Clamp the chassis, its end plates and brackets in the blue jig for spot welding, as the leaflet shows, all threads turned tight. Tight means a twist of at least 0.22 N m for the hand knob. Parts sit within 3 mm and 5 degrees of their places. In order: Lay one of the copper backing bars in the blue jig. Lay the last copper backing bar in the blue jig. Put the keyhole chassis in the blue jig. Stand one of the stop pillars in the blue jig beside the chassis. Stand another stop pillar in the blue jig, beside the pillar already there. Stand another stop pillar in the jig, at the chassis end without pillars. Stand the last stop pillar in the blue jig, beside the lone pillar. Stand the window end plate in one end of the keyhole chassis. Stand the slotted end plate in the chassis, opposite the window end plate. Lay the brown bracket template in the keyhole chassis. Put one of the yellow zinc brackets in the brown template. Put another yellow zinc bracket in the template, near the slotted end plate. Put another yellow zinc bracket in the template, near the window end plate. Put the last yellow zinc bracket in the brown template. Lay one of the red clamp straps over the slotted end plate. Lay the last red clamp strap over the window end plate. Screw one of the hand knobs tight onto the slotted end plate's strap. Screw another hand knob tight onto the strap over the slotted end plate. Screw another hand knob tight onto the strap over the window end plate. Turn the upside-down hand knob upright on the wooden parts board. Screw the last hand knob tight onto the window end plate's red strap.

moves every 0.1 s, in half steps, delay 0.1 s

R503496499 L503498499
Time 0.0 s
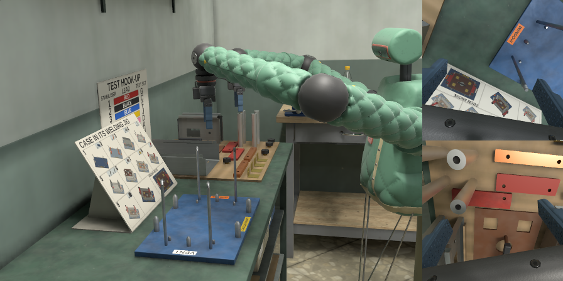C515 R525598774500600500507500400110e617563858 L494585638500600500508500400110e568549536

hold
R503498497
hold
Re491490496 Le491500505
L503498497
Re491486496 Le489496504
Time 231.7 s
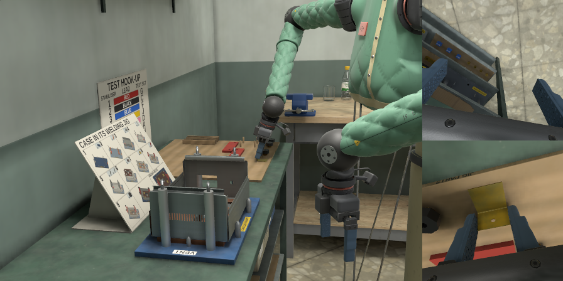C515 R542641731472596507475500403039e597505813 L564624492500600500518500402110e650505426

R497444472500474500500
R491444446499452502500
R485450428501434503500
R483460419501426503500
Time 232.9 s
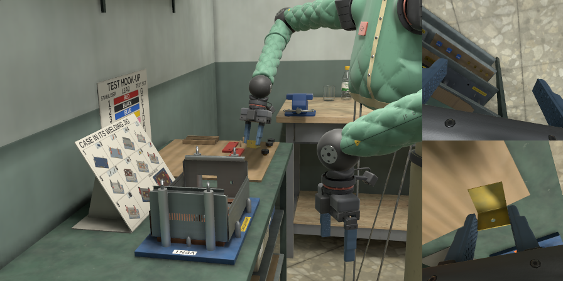C515 R532616690483595473588502452039e583507809 L564624492500600500518500402110e650504426

R489466419499422502500
R488462416497420501500e398502449
R489462421497420501500e393492440
R490464424497422501500
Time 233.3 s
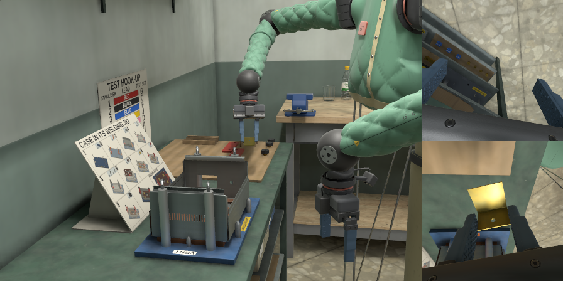C515 R529609673500595468600503508039e565508801 L564625491500600500518500402110e650504426

R490464422497420501500
R491464424497422501500
R489462425497422501500e393484410
R488464427498422499500
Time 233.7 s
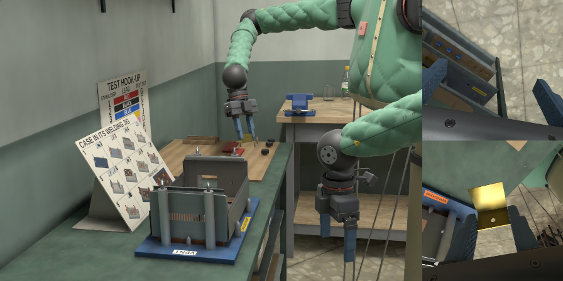C515 R526602656517594471579504561039e543506787 L564625491500600500518500402110e650504426

R486464426498420499500
R488464427498422499500
R487462429498422499500e412482387
R485466430498422499500e418480384
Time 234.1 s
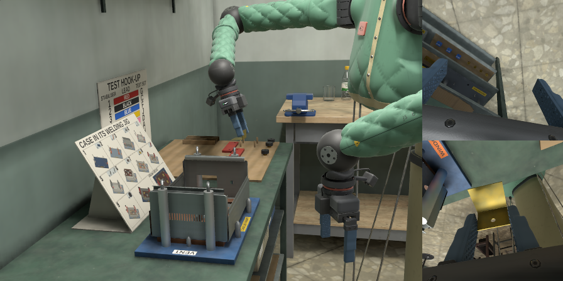C515 R522595640531594484533505594039e522503767 L564625491500600500518500402110e650504426

R485468430498422499500e424484378
R485472430498422499500e432488375
R483480429498422499500e438490371
R481486428498420499500e445492369
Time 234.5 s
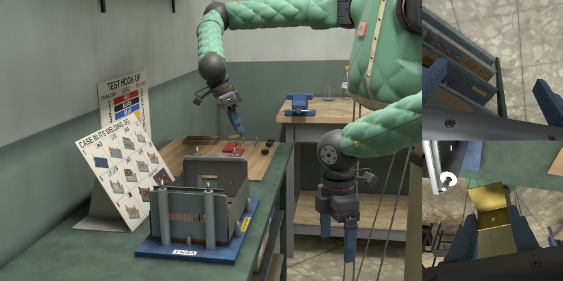C515 R518589625536593503477506597039e506499744 L564625491500600500518500402110e651505426

R480492430498422499500e454498371
R480494430498422499500e462498372
R480500430500422500500e467502370
R479506432500424500500e475504378
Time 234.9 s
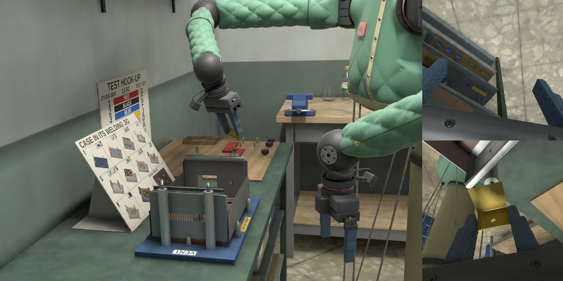C515 R513587610530593521428507569039e496497719 L564625491500600500518500402110e651505426

R482524442500436500500e484516391
R486546457500452500500e490528413
R494564480500474500500e495540441
R497572497e498544469
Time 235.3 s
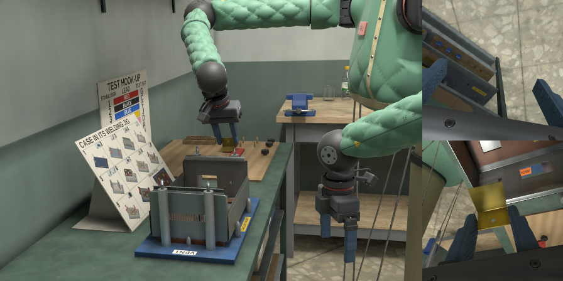C515 R509591598519593533406508532039e492499698 L564625491500600500518500402110e650504426

R500576504497498501500e501550478
R501572503e501546477
R505578504
R502576501
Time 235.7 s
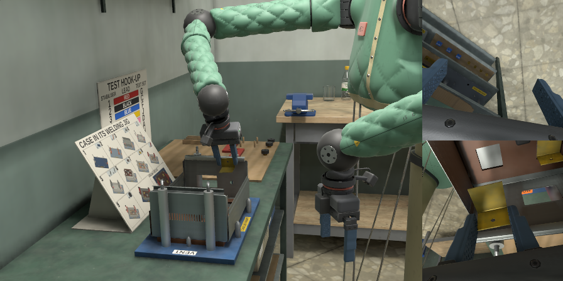C515 R508608596516593534403508524039e492507694 L564624491500600500518500402110e651505426

R502576501500500500500
R502570501
R501560503e505540478
R503544503e504530480
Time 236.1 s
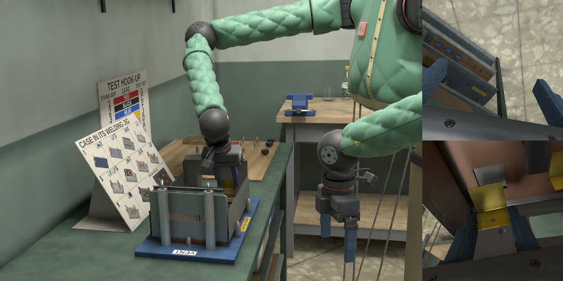C515 R509623596516593534403508524039e493518691 L564625491500600500518500402110e651505426

R503522503e503518484
hold
hold
hold
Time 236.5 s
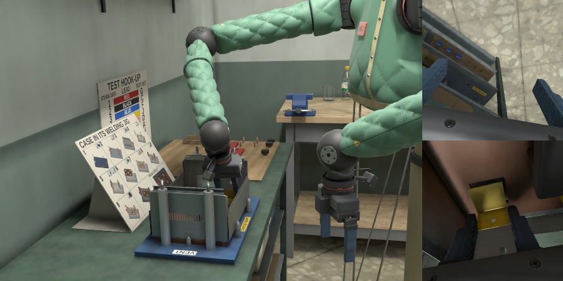C515 R509631596516593534403508524039e493521689 L564625491500600500518500402110e651504426

hold
hold
hold
R500496504
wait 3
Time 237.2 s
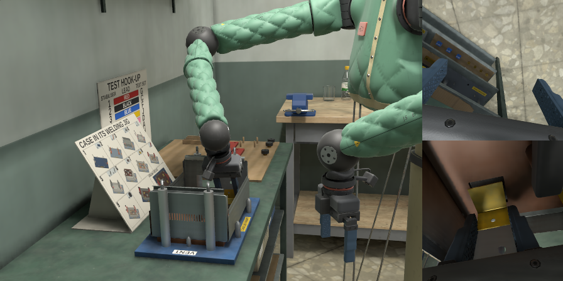C515 R508631596516593534403508524039e493521690 L564625491500600500518500402110e651504426

R503500503
R503504503
R501506503
R502506501
R502504501
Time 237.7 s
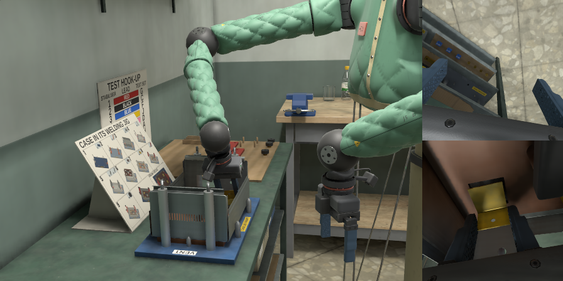C515 R509632596516593534403508524039e493521690 L564625491500600500518500402110e651504426

R499504502
R499504502498500504500
R501504503494500508500
R503504503491500511500
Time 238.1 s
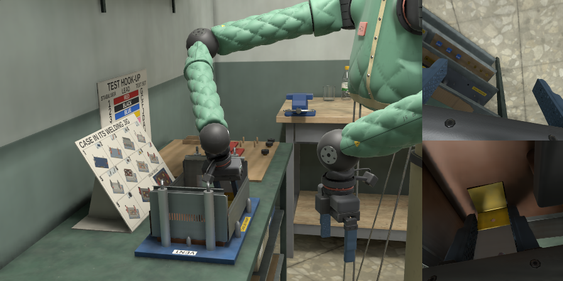C515 R508633596516593534403508524039e493522689 L564625491500600500518500402110e651504426

R505506504490500513500
R505506504493500510500
hold
R501500503
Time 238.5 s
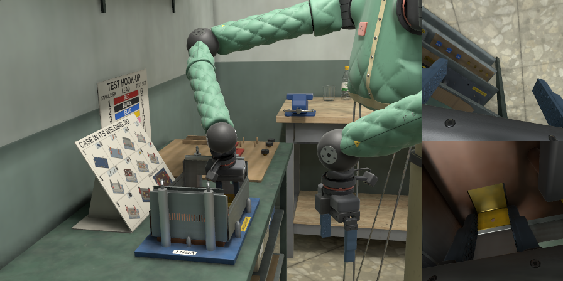C515 R509635596508596528403501524039e493522692 L564624491500600500518500402110e651504426

hold
hold
R501498503
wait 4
R501498503500500500513
hold
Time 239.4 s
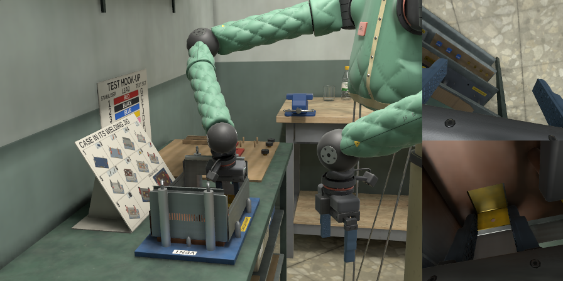C515 R509635596507596528403500524039e493522692 L564625491500600500518500402110e650504426

hold
hold
hold
hold
R501476503
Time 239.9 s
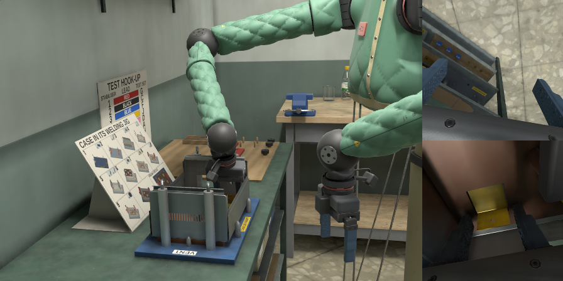C515 R509635596508596529403500524052e493522692 L564625491500600500518500402110e651504426

R501452503
R501420503
R504398502
R502380501e492430508
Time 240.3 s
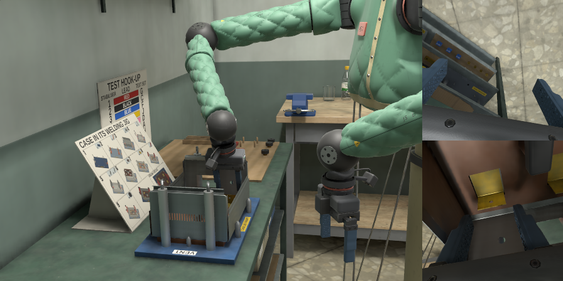C515 R508624596507596528403500524052e493517694 L564625491500600500518500402110e651504426

R503372503
R501376507500502500500
R504388517500508500500
R506420546500526500500e506460553
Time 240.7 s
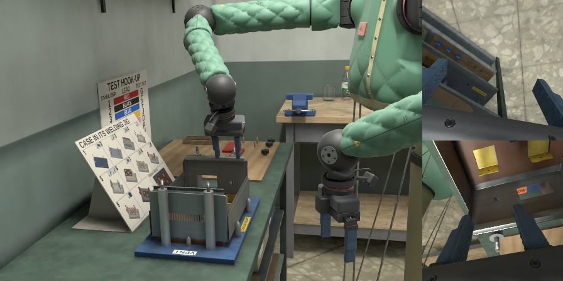C515 R509599597507596528403500525052e492502699 L564625491500600500518500402110e651504426

R507452579497544501503e514482589
R509482609495558502500e525500622
R512498623495568502500e537508640
R512510627494570504500e550516646
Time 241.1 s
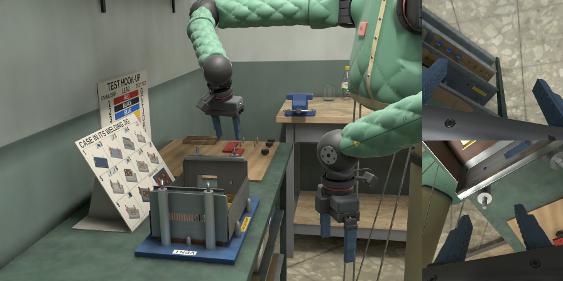C515 R511590614514597522417500556055e496496719 L564625491500600500518500402110e650504426

R510516627496572505500e560518644
R510524622496570505500e568518639
R509530620498570506500
R509536624498570506500
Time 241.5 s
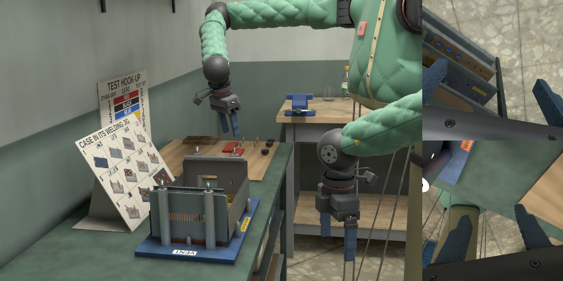C515 R513593636519598511450500586055e510499750 L564624492500600500518500402110e651504426

R508536621498568506500
R508538623499568506500e600516615
R507538625501568507503e604510606
R507536625501570507500e610508598
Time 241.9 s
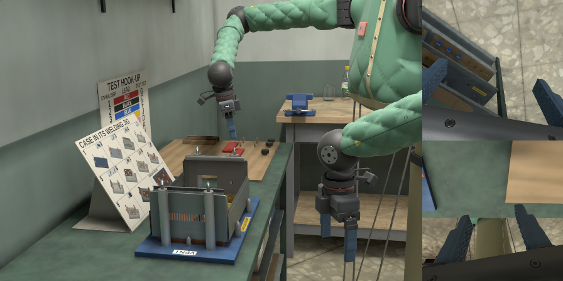C515 R515602665517599499505500600055e532503777 L564624491500600500518500402110e651504426

R506536622502568505500e611508590
R507536625502568505500e614504580
R506536622504568506500
R506534622504568506500
